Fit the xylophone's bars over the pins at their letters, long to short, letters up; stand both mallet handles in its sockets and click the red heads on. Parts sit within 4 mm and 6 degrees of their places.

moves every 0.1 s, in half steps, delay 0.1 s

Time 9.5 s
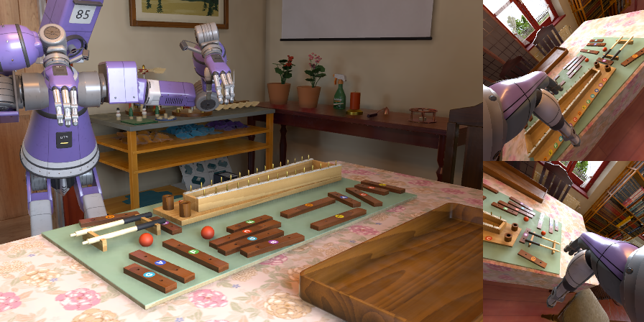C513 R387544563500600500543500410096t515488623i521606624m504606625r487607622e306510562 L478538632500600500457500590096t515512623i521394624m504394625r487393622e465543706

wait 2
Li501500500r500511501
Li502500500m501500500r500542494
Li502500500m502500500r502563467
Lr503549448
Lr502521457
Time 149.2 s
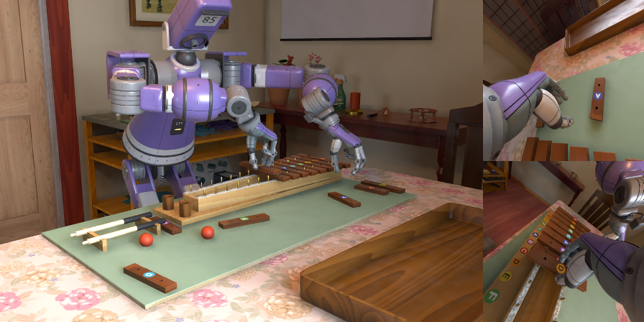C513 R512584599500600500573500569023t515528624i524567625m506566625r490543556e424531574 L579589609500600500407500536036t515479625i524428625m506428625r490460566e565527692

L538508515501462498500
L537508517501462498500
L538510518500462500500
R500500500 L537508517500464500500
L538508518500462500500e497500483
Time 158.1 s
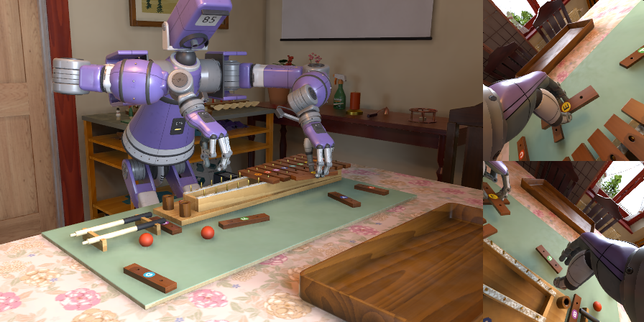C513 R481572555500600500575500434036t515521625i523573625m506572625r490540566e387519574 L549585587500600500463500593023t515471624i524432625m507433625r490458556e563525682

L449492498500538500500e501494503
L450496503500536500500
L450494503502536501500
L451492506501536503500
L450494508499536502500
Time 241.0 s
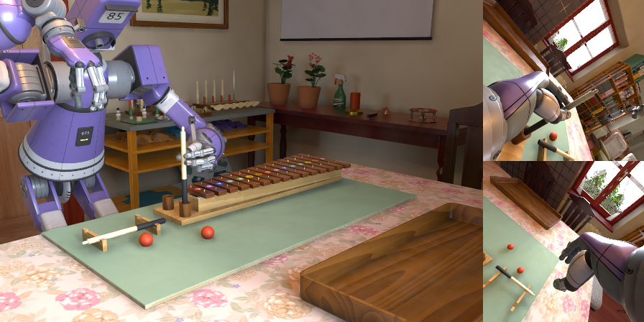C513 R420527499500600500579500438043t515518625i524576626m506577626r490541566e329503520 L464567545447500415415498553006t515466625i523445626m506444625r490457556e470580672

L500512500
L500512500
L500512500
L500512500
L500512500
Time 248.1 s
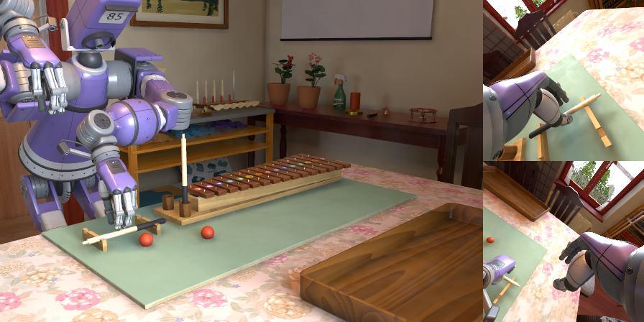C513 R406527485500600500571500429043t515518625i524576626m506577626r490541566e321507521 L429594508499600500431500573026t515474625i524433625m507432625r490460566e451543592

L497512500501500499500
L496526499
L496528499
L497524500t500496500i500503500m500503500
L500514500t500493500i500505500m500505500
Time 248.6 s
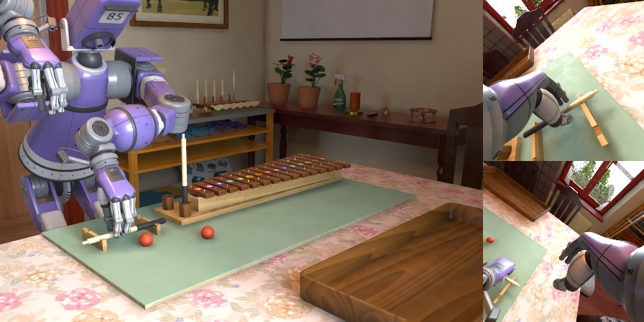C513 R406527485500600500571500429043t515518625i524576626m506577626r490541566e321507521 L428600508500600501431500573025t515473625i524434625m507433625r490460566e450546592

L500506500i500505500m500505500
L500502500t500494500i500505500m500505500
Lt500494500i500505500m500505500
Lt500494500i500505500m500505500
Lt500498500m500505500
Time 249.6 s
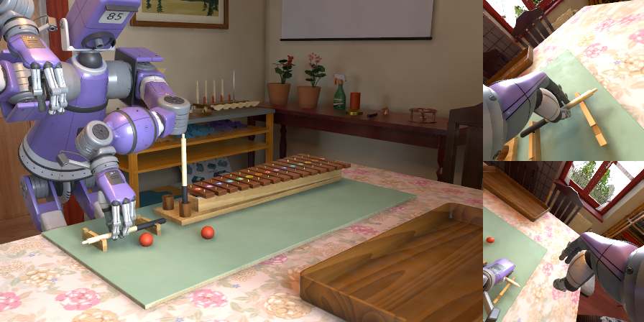C513 R406527485500600500571500429043t515518625i524576626m506577626r490541566e321507521 L428600508500600500431500573007t515463624i524442626m506441625r490460563e449546592

Lr500500497
Lr500500497
L500498500
L500482500499500501500r500499497
L500460500497500503500
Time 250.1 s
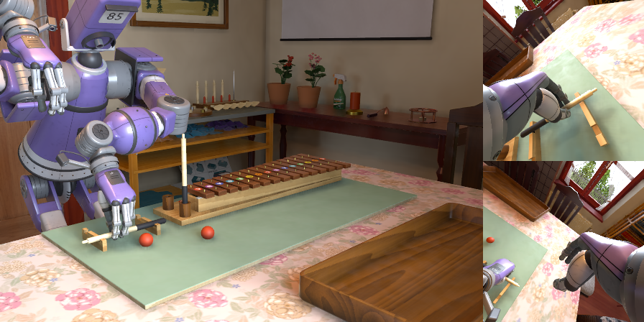C513 R406527485500600500571500429043t515518625i524576626m506577626r490541566e321507521 L428599508500600500431500573007t515464625i523442625m507441625r490459559e450546592

L501432501493500507500e527468506
L503410503488500513500t502485495r500499499e539458511
L506398503485500516500e543452516
L506392503484500518500e542456520
L511394502484500518500e537464521
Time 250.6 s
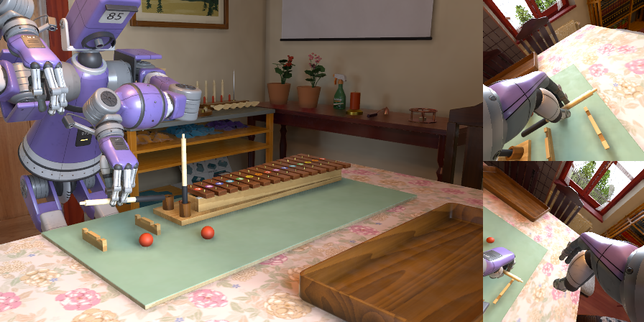C513 R406527485500600500571500429043t515518625i524576626m506577626r490541566e321507521 L428575508488599489432500573007t515464625i523442625m507441625r490458557e459535595

L518396501484500518500e533466520
L533400500485500516500e535468524
L545404499485500516500e536472529
L561412497484500518500e538478533
L575424496484500518500
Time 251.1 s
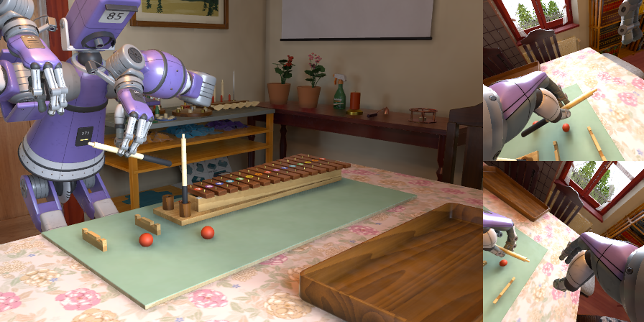C513 R406527485500600500571500429043t515518625i524576626m506577626r490541566e321507521 L438548508473593474431500573007t515464625i523442625m507441625r490458557e469527602

L586440496484500518500
L597454495484500518500
L605468494484500518500
L607480494484500518500
L607490494484500518500
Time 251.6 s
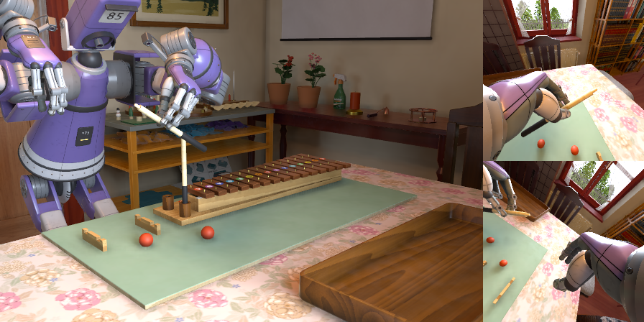C513 R406527485500600500571500429043t515518625i524576626m506577626r490541566e321507521 L464536506458582461432500573007t515464625i523442625m507441625r490458557e477529611

L609496495484500518500
L607500494484500518500
L606500495484498518500
L599500502483498515500
L587498513486500512500
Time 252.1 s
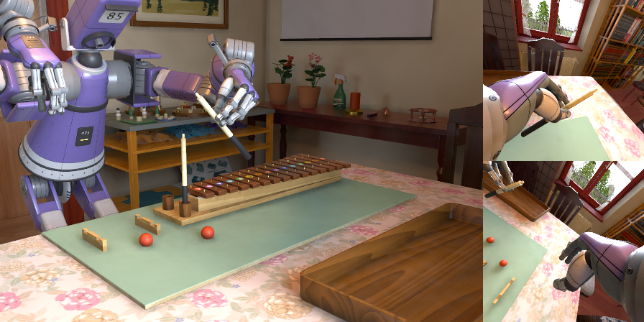C513 R406527485500600500571500429043t515518625i524576626m506577626r490541566e321507521 L492535504446567450432500573007t515464625i523442625m507441625r490458557e478531613

L555498532489500512500e517508529
L519496550489498512500
L481498567488498513500
L449498575486500515500
L429500579485500516500
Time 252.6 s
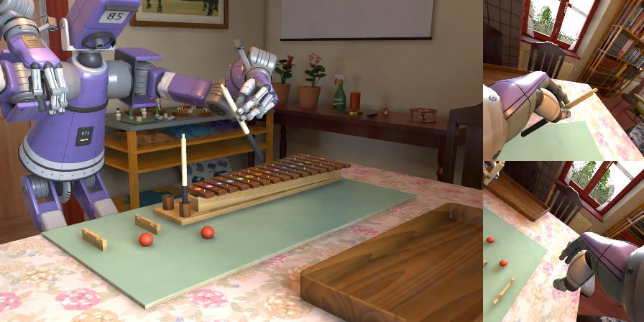C513 R406527485500600500571500429043t515518625i524576626m506577626r490541566e321507521 L494534518439554442431500572007t515464625i523442625m507441625r490458557e486541629

L420498579484502518500
L419500578482502519500e509548593
L420500576482502519500
L422500578485502519500
L423504573485502519500
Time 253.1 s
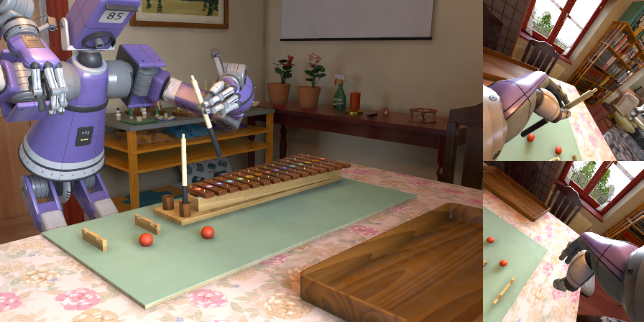C513 R406527485500600500571500429043t515518625i524576626m506577626r490541566e321507521 L473533539432534435431500572007t515464625i523442625m507441625r490458557e488554654

L423514573484502518500
L424528572484502518500
L434550562484502518500
L445572550484502518500
L462584535484502518500
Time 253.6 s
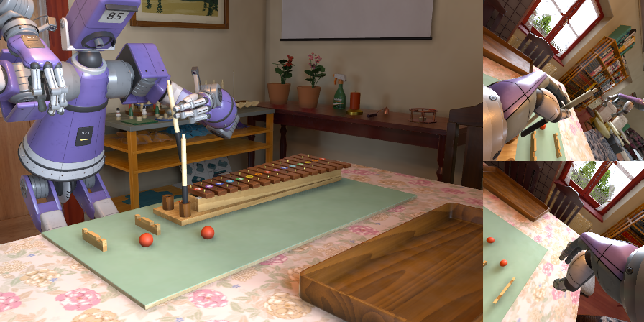C513 R406527485500600500571500429043t515518625i524576626m506577626r490541566e321507521 L454543556428513432431500572007t515464625i523442625m507441625r490458557e479567676

L477588522485502516500
L490572510490500510500
L497550503496500507500
L500524500
L500510500
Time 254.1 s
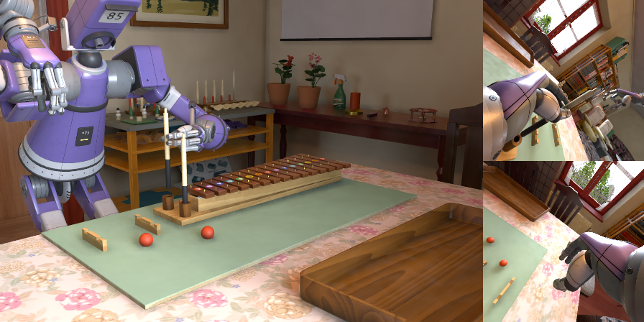C513 R406527485500600500571500429043t515518625i524576626m506577626r490541566e321507521 L451558560427500431431500573007t515464625i523442625m507441625r490458557e473572684

hold
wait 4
L499502499
L500508497
L500512497
L499512499
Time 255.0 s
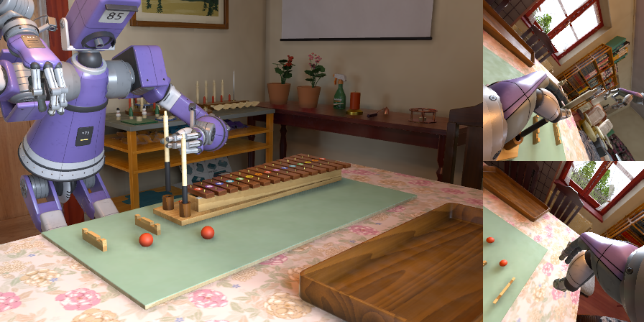C513 R406527485500600500571500429043t515518625i524576626m506577626r490541566e321507521 L451560559427501431431499573007t515464625i523442625m507441625r490458557e473572683

L499510499
L499510499501500501500
L500512500
L501512501
L501512501
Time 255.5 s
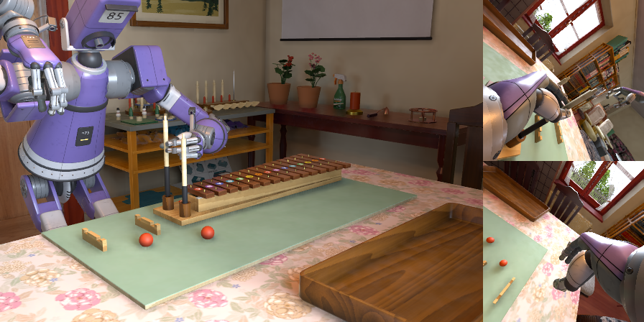C513 R406527485500600500571500429043t515518625i524576626m506577626r490541566e321507521 L451563559427501431431499573007t515464625i523442625m507441625r490458557e473572684

L500510500t503485495m499508496r500499499
L499512499
L500512500
L500510500
L500510500
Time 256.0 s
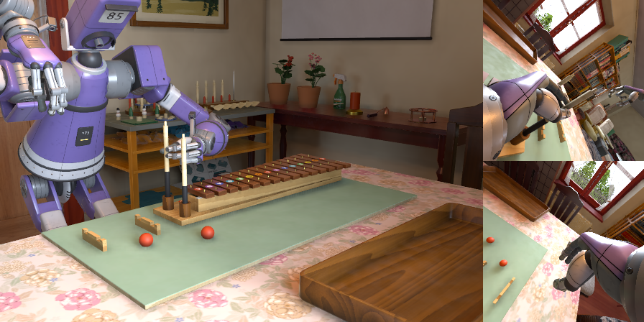C513 R406527485500600500571500429043t515518625i524576626m506577626r490541566e321507521 L451566559427501431431499573007t515464625i523442625m506442625r490457556e473571684

L500512500
L500512500
L500512500
L500512500
L500512500
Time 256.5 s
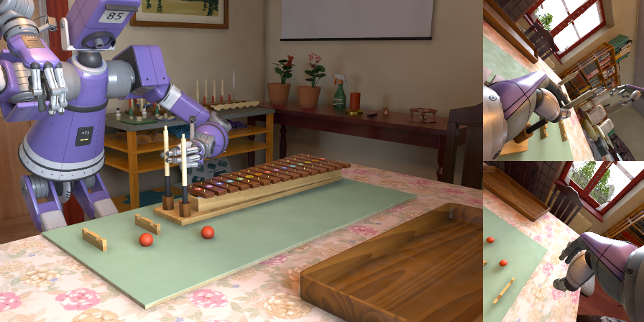C513 R406527485500600500571500429043t515518625i524576626m506577626r490541566e321507521 L451569559427501431431499573007t515464625i523442625m506442625r490457556e474570684

L501510501
L501510501
L500508500
hold
L500504500
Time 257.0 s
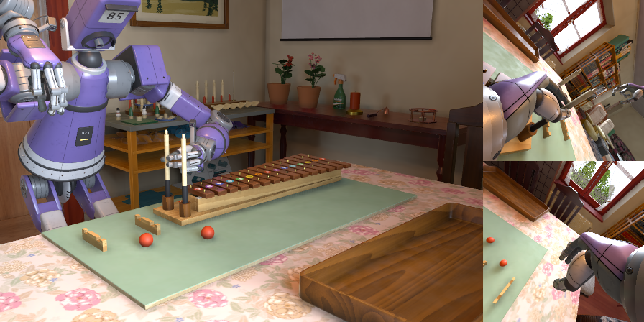C513 R406527485500600500571500429043t515518625i524576626m506577626r490541566e321507521 L451571559427500431431499573007t516464625i523442625m506442625r490457556e475569683

hold
L500500500
Lt501485495m500507497
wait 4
Lt501487496i499507498
Lt500494498i500503499m500503499
Lt500501500i500499500m500499500
hold
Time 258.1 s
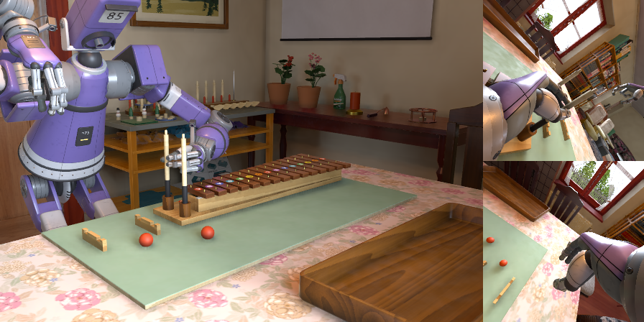C513 R406527485500600500571500429043t515518625i524576626m506577626r490541566e321507521 L451571559427501431431499573009t515465625i524441626m507441625r490457556e475569683

Lt500501500i499498500m500498500
L501500499t500502500i500498500m500498500
Lt500504500i500496500m500496500
Lt500509500i500492500m500492500r500502504
Lt500507500i500494500m500494500r500503506
Lr500502508
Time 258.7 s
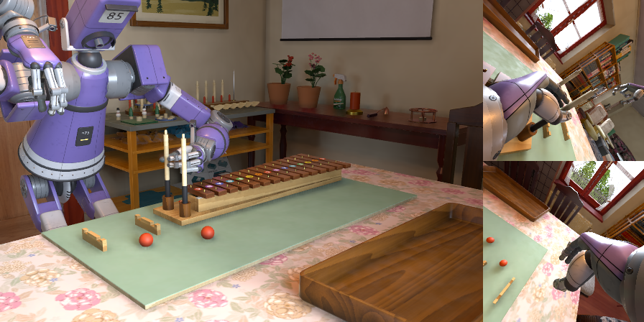C513 R406527485500600500571500429043t515518625i524576626m506577626r490541566e321507521 L451571559427501431431499573023t515472625i523434626m507434625r490458558e475569683

Lm499499500
Lr500500504
hold
hold
R509514505 L512500514
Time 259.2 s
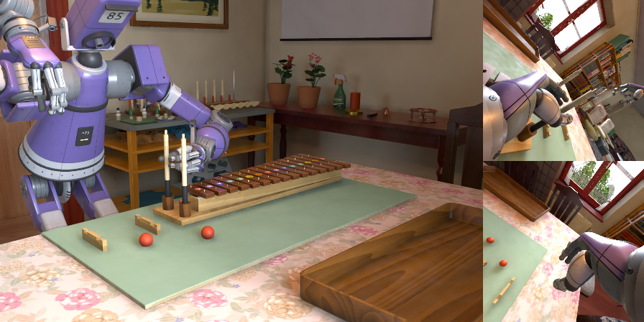C513 R406527485500600500571500429043t515518625i524576626m506577626r490541566e321507521 L451571559427501431431499573027t515474625i523432626m506432625r490460566e475569683

R520530511 L528500526t500502500i500498500m500498500
R533552517 L536500531t500504500i500495500m500496500
R542568523500502500500 L534500531
R548578525 L522498521501502493500
R550580528 L512492508505504486500
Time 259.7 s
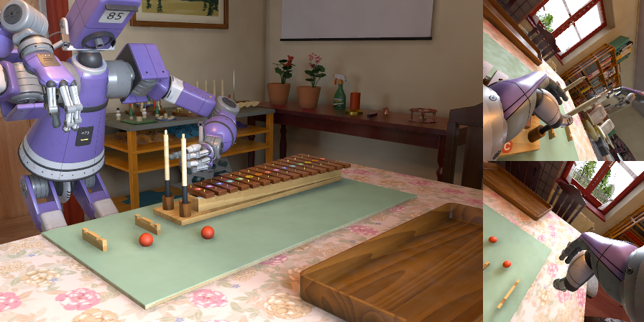C513 R413540490500600500570500429043t515518625i524576626m506577626r490541566e325510519 L458571566427501431431499573035t515478625i524428626m506428625r490460566e482553688

R552584529e532516489 L506488503509504478500
R552584529500502500500e536510490 L507486501512504470500
R550582528 L514484502513504466500
R552584529 L519484504513504466500
R552582527 L523486505513502466500
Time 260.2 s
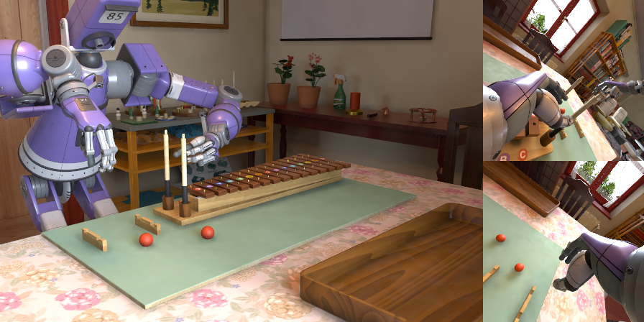C513 R427562497500600500569500428043t515518625i524576626m506577626r490541566e336515516 L461568567428526435435509576035t515478625i524427626m506428625r490460566e486542688

R552582527 L524488506514500464500
R552582529500502500500 L529488508514498464500
R550584528e557530498 L536488509516498466500
R545578525e551530501 L537492510517498467500
R536570520e541532503 L540492510519496465500
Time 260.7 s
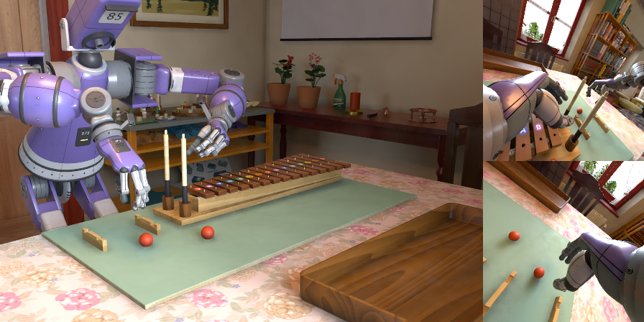C513 R441585505499600500569501427043t515518625i524576626m506577626r490541566e351524515 L470567569442556441439519577035t515478625i524427626m506428625r490460566e488527689

R522554512499502499500e527528503 L543494510519496468500
R509538505e514518502 L546496510520496470500
R501520501 L550498511522494468500
R499506499 L553500511523494470500
Re497502500 L553500511523494472500e502476489
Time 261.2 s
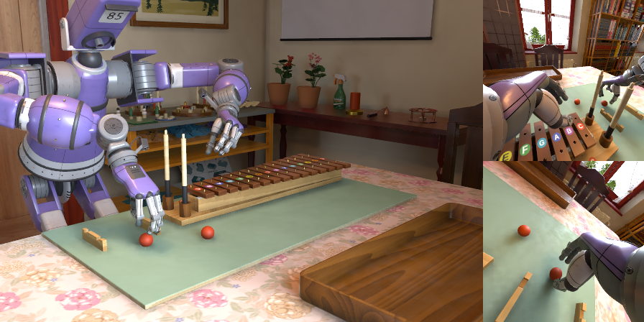C513 R445596507500600500568500427043t515518625i524576626m506577626r490541566e355528515 L483567573465580451441522578035t515478625i524427626m506428625r490460566e488521689

L553504511527492474500
L551506510529494475500
L550508508530494476500
L546510507530496479500
L537512504532498481500
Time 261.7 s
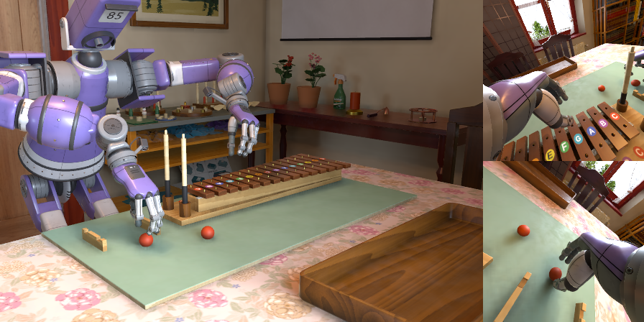C513 R445596507500600500568500427043t515518625i524576626m506577626r490541566e355529515 L498569576488596474442515580035t515478625i524427626m506428625r490460566e489515682

L526512502531500485500
L517512499529502486500e507476454
L508510500522502491500e504480463
L504506498514502494500e502484474
L500504500507502498500
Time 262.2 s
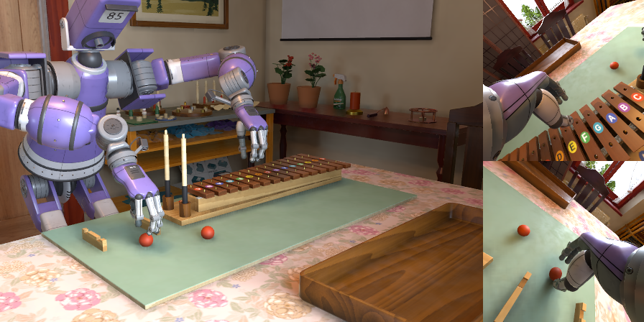C513 R445596507500600500568500427043t515518625i524576626m506577626r490541566e355529515 L504572578499600498443501582035t515478625i524427626m506428625r490460566e491510673

L500502500503500500500
hold
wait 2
R501502499t500503500i500497500m500498500
R501506496t501508499i499495499m500496499r500500498
R500516497t500502500i500499500m500498500r500499500
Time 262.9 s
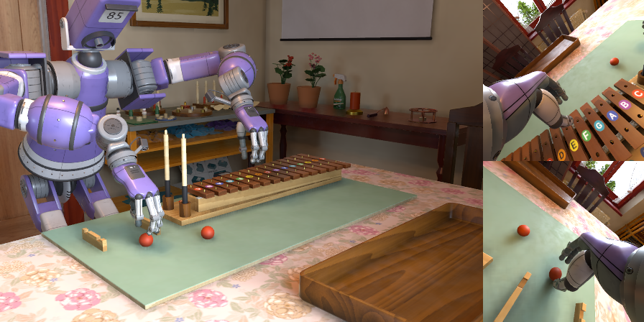C513 R445596507500600500568500427040t515519624i524574626m506575626r490541566e355529515 L504572578500600500443500582035t515478625i524427626m506428625r490460566e491510672

R500526500t500499500i500501500
R500528500r500500501
R500524500t500502500i500496500m500497500
R500516500t500505500i500494500m500495500
Ri500494500m500495500
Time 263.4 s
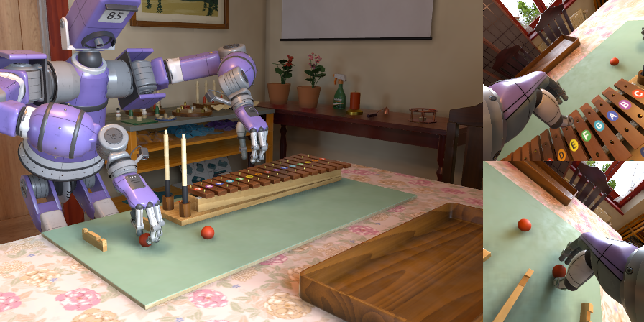C513 R445602507500600500568500427035t515522624i524571626m506572625r490540566e356532516 L504572578500600500443500582035t515478625i524427626m506428625r490460566e491510672

Rt500504500i500494500m500495500
Rt500504500i500494500m500495500
Rt500499500i500498500m500495500
Rm500497500
Rt501507499i499496499m500498499r500500499
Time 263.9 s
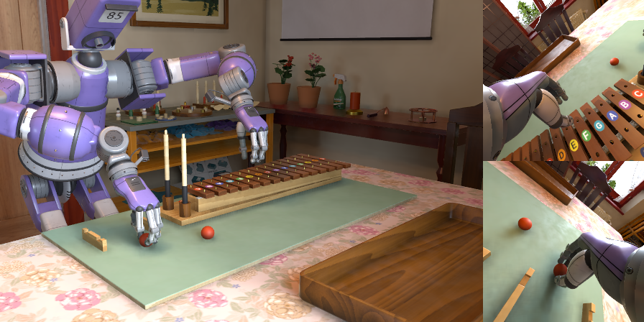C513 R445602507500600500568500427026t515524625i524565626m506565626r490540566e356532516 L504572578500600500443500582035t515478625i524427626m506428625r490460566e491510672

Rt501514497i499493498m500497498r500500497
R500502500t501511498i499495499m500498499
R500504500t501510497i499494498m500496498r500500497
Rt501511497r500500497
R500504500t501512497i499493498m500495498
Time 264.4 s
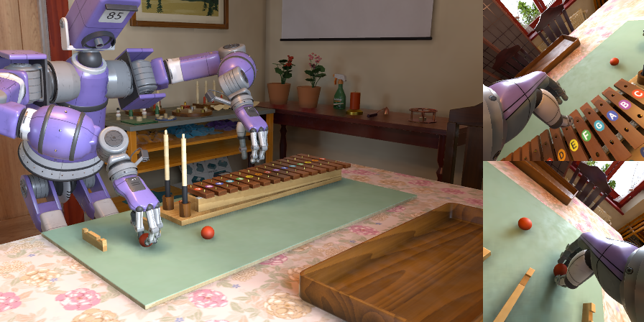C513 R446603507500600500568500427024t515526624i524564625m507565625r490540561e356533516 L504572578500600500443500582035t515478625i524427626m506428625r490460566e491510672

R500504500t501514497i499492498r500500497
Rt501515496m499494498
Rr500501497
hold
hold
R500486500r500501498
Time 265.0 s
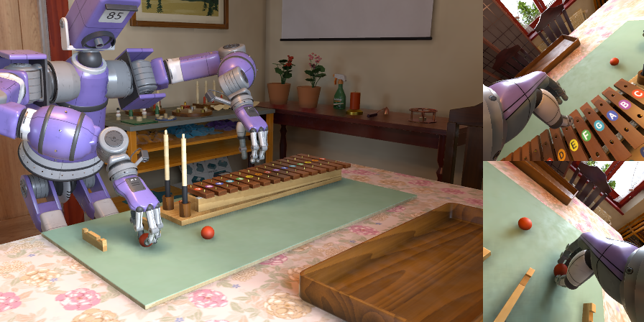C513 R446603507500600500568499427023t515526624i524564625m506565625r490541558e356533516 L504572578500600500443500582035t515478625i524427626m506428625r490460566e491510672

R500464503e497476497
R503434508e500462497
R508414518e501456499
R517406532t502513497m500495498r500501500e510454501
R523408546t502510498i499493498m500496499e519454504
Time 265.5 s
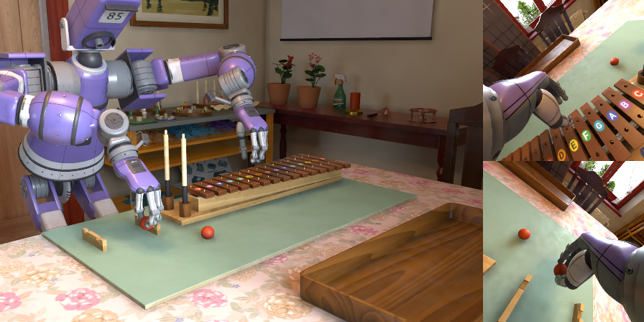C513 R447587509500600500568499427023t514526624i524564626m506565625r490542556e356523516 L504572578500600500443500582035t515478625i524427626m506428625r490460566e491510672

R526414554501500501500e529456508
R529418560e534456510
R529418563
R529420563
R529418560
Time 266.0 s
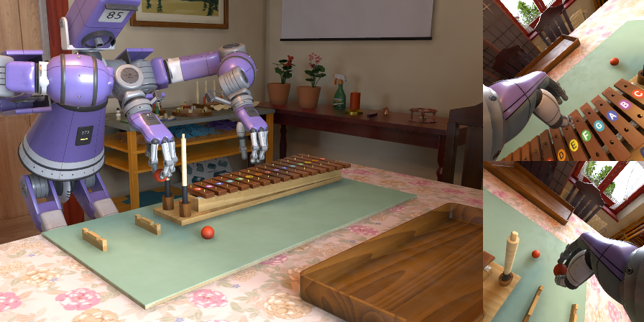C513 R454564525500600500568500427023t515526624i524564626m506565625r490543556e366512519 L504572578500600500443500582035t515478625i524427626m506428625r490460566e491510672

R529418563e545452525
R529422560e542450528
R526426557e538452530
R521442545 L500500500
R517462535
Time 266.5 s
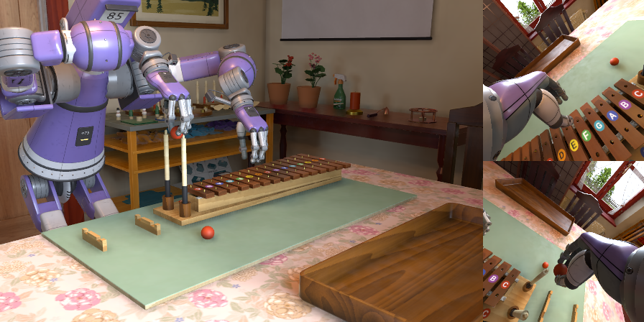C513 R461543541500600500568500427023t515526624i524564626m506565625r490543556e377500526 L504572578500600500443500582035t515478625i524427626m506428625r490460566e491510672

R511492521
R505514510
R501516501
R500508500
hold
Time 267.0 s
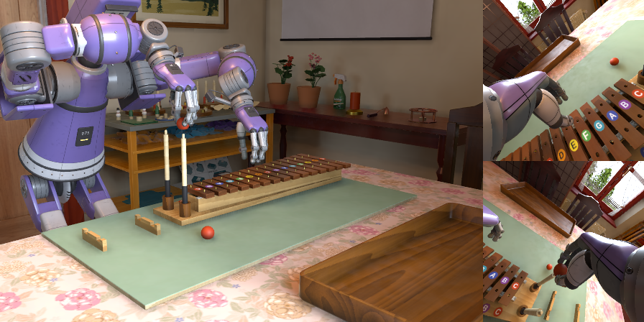C513 R463543545500600500568500427023t515526624i524564626m506565625r490543556e379500527 L504572578500600500443500582035t515478625i524427626m506428625r490460566e491510672

hold
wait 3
R501502499
R501506499
R503510497
R501510499
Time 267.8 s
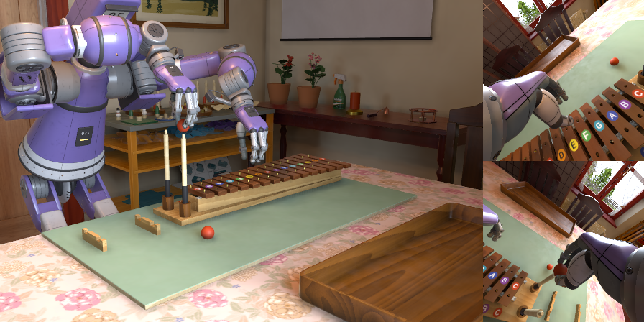C513 R463544545500600500568500427023t515526624i524564626m506565625r490543556e379501527 L504572578500600500443500582035t515478625i524427626m506428625r490460566e491510672

R500510500
R500510500
R500510500
R500510500
R499512499
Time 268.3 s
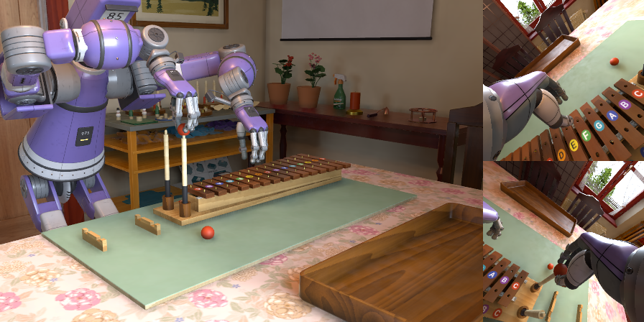C513 R463546545500600500568500427023t515526624i524564626m506565625r490543556e379502527 L504572578500600500443500582035t515478625i524427626m506428625r490460566e491510672

R499512499t501512498
R500498500t501514497i498491498m501495498
hold
Rm500495498
hold
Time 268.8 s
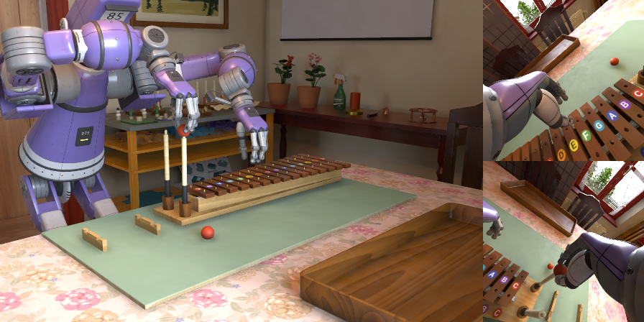C513 R463547545500600500568500427023t514526624i524564626m506565625r490543556e379502526 L504572578500600500443500582035t515478625i524427626m506428625r490460566e491510672

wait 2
R501504499t503518495i499490496m500493497
R500510497t504530490i498484494m500487495r500500501
R499514499t505538483i497479491m499483492
R499518501t506540482m499482492
R499522501i496478491r500500499
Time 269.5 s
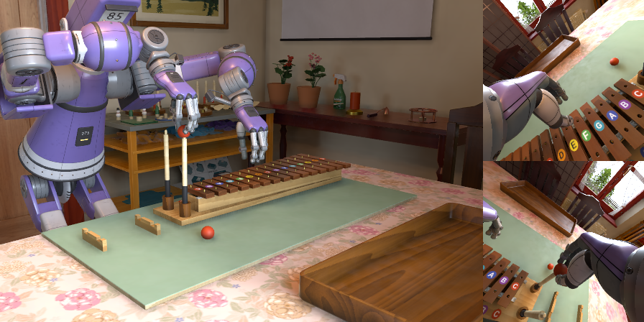C513 R463547544501600500568500427020t513528624i524563625m506564625r490543557e379503526 L504572578500600500443500582035t515478625i524427626m506428625r490460566e491510672

R499526501
R497532500
R497534500t507538482i496479492m498481491
hold
hold
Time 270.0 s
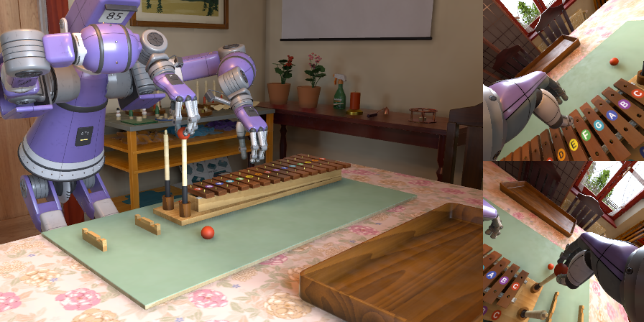C513 R463548545502600499568498427020t511529623i524563625m505565624r490543556e379503526 L504572578500600500443500582035t515478625i524427626m506428625r490460566e491510672

hold
R499518499
R500508497
R501504499
R500502500t506530488i497484494m501486494
